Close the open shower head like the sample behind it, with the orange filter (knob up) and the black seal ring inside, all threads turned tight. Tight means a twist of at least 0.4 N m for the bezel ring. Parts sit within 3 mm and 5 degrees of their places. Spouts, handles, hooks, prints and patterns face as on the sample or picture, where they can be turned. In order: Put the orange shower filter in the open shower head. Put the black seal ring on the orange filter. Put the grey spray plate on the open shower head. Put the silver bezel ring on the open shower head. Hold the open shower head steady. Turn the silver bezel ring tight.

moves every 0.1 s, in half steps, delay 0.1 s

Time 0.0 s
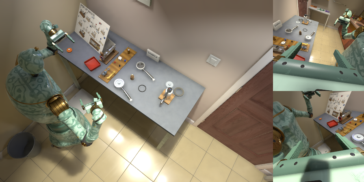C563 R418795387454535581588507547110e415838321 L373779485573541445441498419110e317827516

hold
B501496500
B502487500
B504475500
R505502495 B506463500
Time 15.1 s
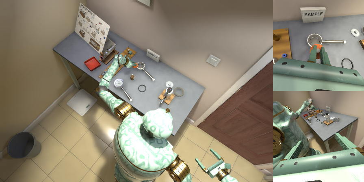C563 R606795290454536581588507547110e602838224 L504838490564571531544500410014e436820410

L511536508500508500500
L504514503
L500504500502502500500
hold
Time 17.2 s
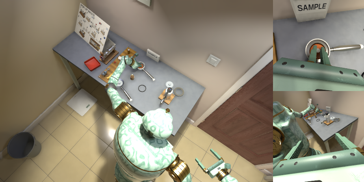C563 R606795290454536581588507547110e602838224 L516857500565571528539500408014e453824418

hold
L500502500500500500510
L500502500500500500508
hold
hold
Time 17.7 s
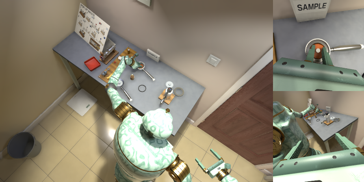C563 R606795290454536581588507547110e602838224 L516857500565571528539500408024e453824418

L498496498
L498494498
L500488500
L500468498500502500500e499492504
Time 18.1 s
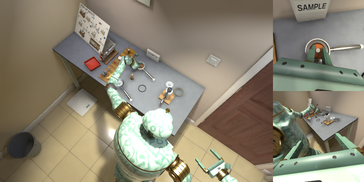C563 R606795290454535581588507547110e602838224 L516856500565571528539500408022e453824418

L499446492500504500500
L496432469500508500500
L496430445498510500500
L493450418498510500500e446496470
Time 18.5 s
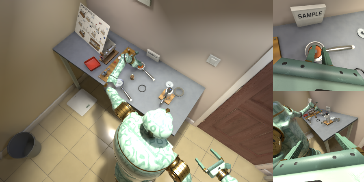C563 R606795291454536581588507547110e602838224 L516846497566571526536501407022e449821418

L492472400500512498500e444516454
L491492392500512498500e449526444
L491504390498512500505e458532440
L491514390498512500500e464536437
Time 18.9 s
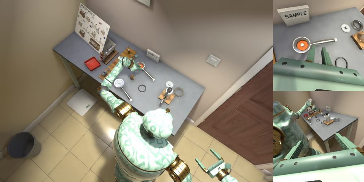C563 R606795290454535581588507547110e602838224 L515839477568571521528501404022e437823409

L491522392498512500500e467536433
L490528396498512500500e471534429
L491530402498512500500e475530430
L493532418498510500500e482524439
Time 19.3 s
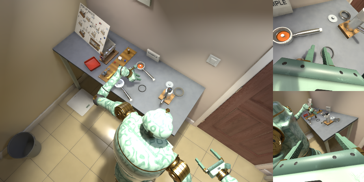C563 R606795290454536581588507547110e602838224 L513843454569571515520501402027e430831394

L494530441498508500500
L496522469
L500512488500504500500
L501506496
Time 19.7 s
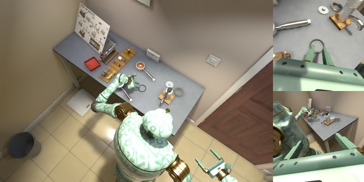C563 R606795290454536581588507547110e602838224 L512849441570571511515500401027e427835384

hold
L498502500
hold
hold
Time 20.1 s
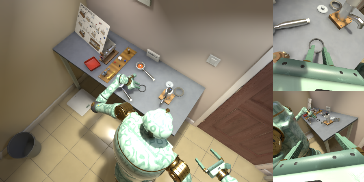C563 R606795290454535581588507547110e602838224 L512850440570571510514500401027e427835383

hold
L503500496
L507502491
L517512482
L526522475
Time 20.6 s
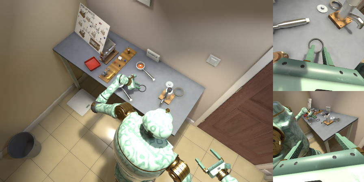C563 R606795290454535581588507547110e602838224 L512851439570571510514500401027e427835383

L532532476
L531538482
L521532493
L512522500
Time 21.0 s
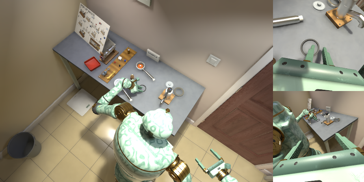C563 R606795290454536581588507547110e602838224 L519858435570571510514500401027e429838381

L506514499
L502508498
hold
hold
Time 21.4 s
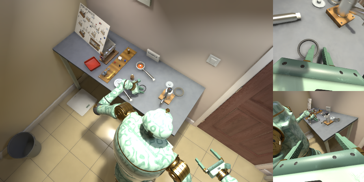C563 R606795290454536581588507547110e602838224 L521862435570571510514500401027e431840381

hold
L500498500500500500480
hold
hold
hold
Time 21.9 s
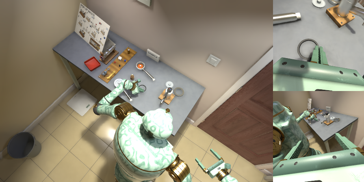C563 R606795290454535581588507547110e602838224 L521862435570571510514500401003e431840381

L500498500
L500494500
L499480506500498500500
L498460516500496500500
L495444536500494500500e505486537
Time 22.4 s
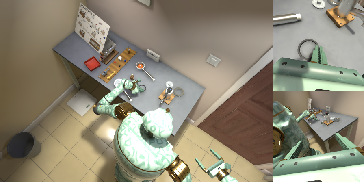C563 R606795290454535581588507547110e602838224 L521860435570571510514500401003e430839382

L493436562500490500500
L491438580500486500500
L489444591500486500500
L489450597500486500500
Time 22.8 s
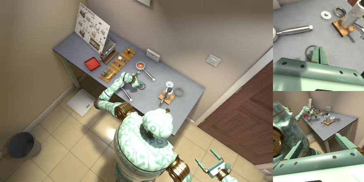C563 R606795290454535581588507547110e602838224 L520848445569571514520500402003e432834392

L490458602500486500500
L490476600500486500500e523470552
L489500593502486500500e527484538
L490524571502488500500
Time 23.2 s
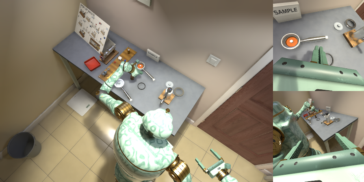C563 R606795290454535581588507547110e602838224 L517838469567571521531499405003e436826406

L495542540502490500500
L498544514
L499528504502496500500
L500512500
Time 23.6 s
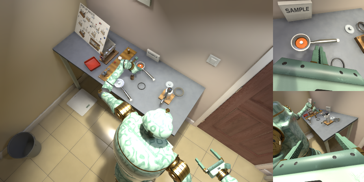C563 R606795290454536581588507547110e602838224 L516844480565571526538499407003e440827408

L498504498
hold
hold
hold
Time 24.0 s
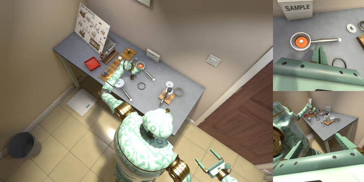C563 R606795290454536581588507547110e602838224 L515846480565571528539500408003e440828407

L502500502
L503500508
L507500523
L511502538
L514506546
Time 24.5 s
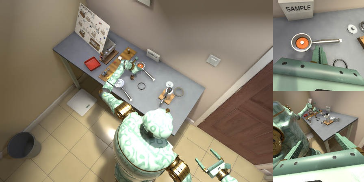C563 R606795290454535581588507547110e602838224 L516846482565571528539500408003e441827409

L514510544
L510516532
L504520515
L501518504
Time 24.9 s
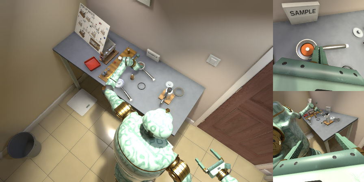C563 R606795290454536581588507547110e602838224 L519848491565571527539500408003e448825415

L500516500
L500510500
L500506500
hold
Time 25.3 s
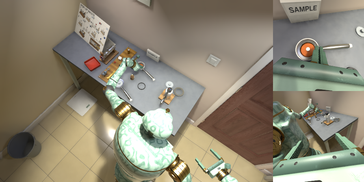C563 R606795290454535581588507547110e602838224 L519852492565571528539500408003e449827414

L498500500500500500509
hold
hold
hold
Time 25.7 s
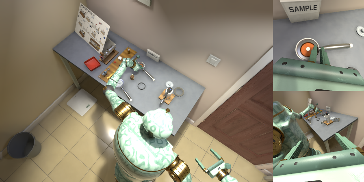C563 R606795290454535581588507547110e602838224 L519853492565571528539500408012e449827414

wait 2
L500496498
L500490498
L499476492500502500500e498496502
L497464481500506500500
L490466454498514500500
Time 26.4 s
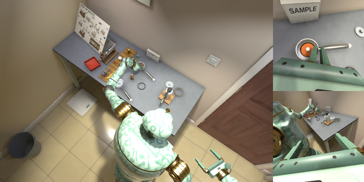C563 R606795290454536581588507547110e602838224 L519850491565571527538500408012e448826414

L486472427498518500500
L482482411500518500500
L481492402500518500500e455518449
L481502401498516500500e462526442
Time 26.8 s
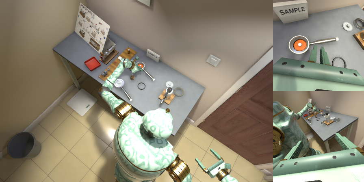C563 R606795290454535581588507547110e602838224 L516844477568571520528500404012e439825409

L481508402498514500514e464526438
L481512406498512500500
L482516415498510500500
L485518433
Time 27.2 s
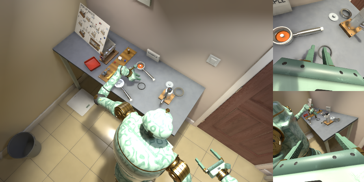C563 R606795290454535581588507547110e602838224 L513846456569571512518500402026e431831396

L490520454500504500500
L495516475
L499510490
hold
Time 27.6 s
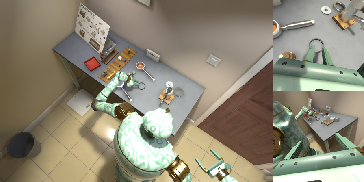C563 R606795290454535581588507547110e602838224 L510850446570571510514500401026e428834386

L500502500
hold
hold
L503500496
L507504493
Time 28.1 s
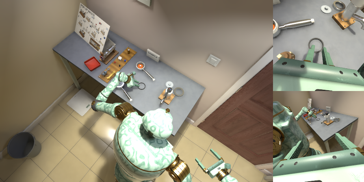C563 R606795290454536581588507547110e602838224 L510851445570571510514500401026e428834386

L518514484500502498500
L528524476
L531534478500500500500
L530540486
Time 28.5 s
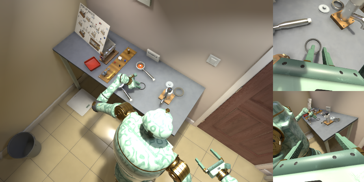C563 R606795290454536581588507547110e602838224 L513853443570571509513500401026e429836385

L521534495e517520494
L512522498
L506512499
L502506500
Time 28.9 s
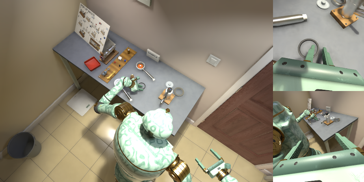C563 R606795290454536581588507547110e602838224 L519861440570571510514500401026e432840384

hold
L500500500
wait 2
L500500500
L500502500500500500481
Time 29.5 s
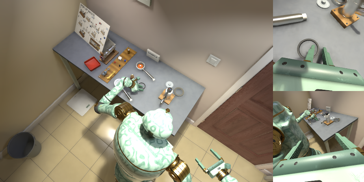C563 R606795290454536581588507547110e602838224 L520862440570571510514500401026e432840383

hold
hold
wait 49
L500496500
L500488500
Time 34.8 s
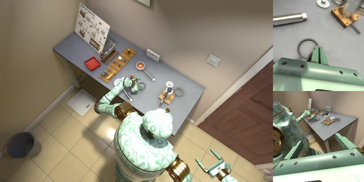C563 R606795290454535581588507547110e602838224 L520862440570571510514500401004e432840383

L500472502
L499454506500496500500
L497436524500492500500
L496426544500488500500
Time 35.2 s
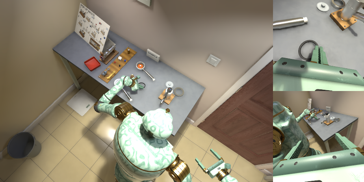C563 R606795290454535581588507547110e602838224 L520856441570571511515500401004e432838386

L495430566500486500500
L493442582500486500500e518472559
L491460594500486500500
L490476600502486500500
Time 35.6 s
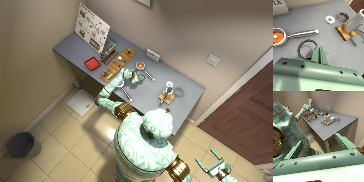C563 R606795290454535581588507547110e602838224 L518842455568571517525499403004e434832398

L491496596502486500500
L490514585502486500500
L494532558502488500500
L496540528500492500500
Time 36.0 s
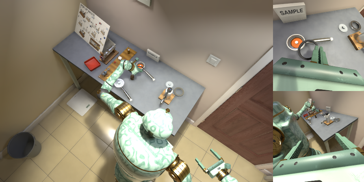C563 R606795290454535581588507547110e602838224 L516840475566571524535500406004e438826408

L499532510
L500516502502498500500
L500506500502498500500
hold
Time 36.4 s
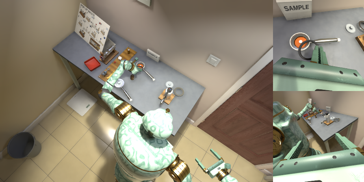C563 R606795290454536581588507547110e602838224 L516846479565571527538500408004e440828407

hold
hold
L500500502
L503500508
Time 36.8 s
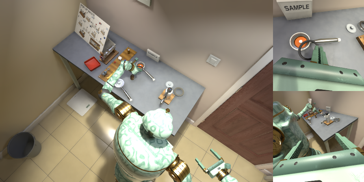C563 R606795290454536581588507547110e602838224 L516846479565571527539500408004e440828407

L507500525
L511502540e529494526
L514508548
L515512549
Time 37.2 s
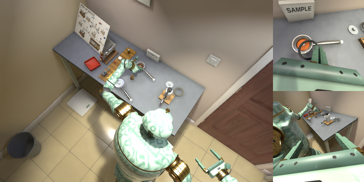C563 R606795290454536581588507547110e602838224 L517847485565571527538500408004e443827411

L509516534
L504520517
L501522506
L500516502
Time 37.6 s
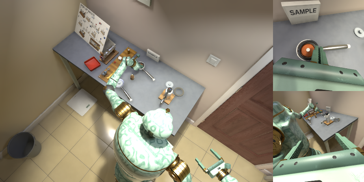C563 R606795290454536581588507547110e602838224 L519851492565571527538500408004e449826415

L500510500
L500506500
hold
L498500498500500500508
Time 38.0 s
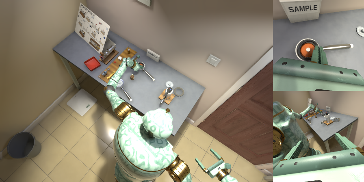C563 R606795290454535581588507547110e602838224 L520853493565571527539500408004e450828414

hold
L500498500
hold
hold
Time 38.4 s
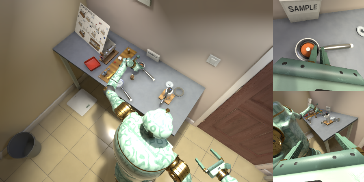C563 R606795290454535581588507547110e602838224 L520853493565571527539500408012e450828414

hold
L498496500
L500490498
L509476493500504500500
L522464485500512500500
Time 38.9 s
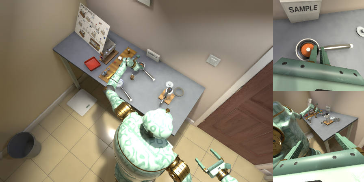C563 R606795290454536581588507547110e602838224 L520853493565571527539500408012e450827415

L547464468500522500500
L571470453500530500500e528494518
L584480445500532500500e540502518
L589488440500534498500
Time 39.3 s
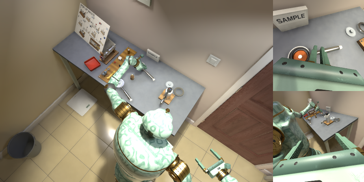C563 R606795290454536581588507547110e602838224 L530845486568571517524500403012e453824418

L587494439498536498500
L587498439498536500533
L589502440500534500500
L587506439500534498500e567508509
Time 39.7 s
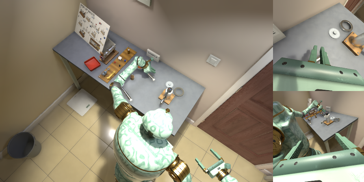C563 R606795290454536581588507547110e602838224 L549844473570571498498500400023e463824422

L583508443500534498500e570508508
L576510446500534500500e568502507
L558516458500528500500
L540516471500520500500
